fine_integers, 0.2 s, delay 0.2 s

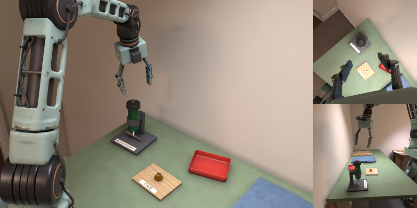R 574 203 1122, 21 3 -98, 89 -42 18, 94. Base. Camera -191 -488 1668, 68 52 -52, 63 -78 3
57380,20289,112239,25542,16421,2970,9373,0,0,0

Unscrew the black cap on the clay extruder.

59708,22641,109223,30073,8875,892,9062,-26,-5,-1
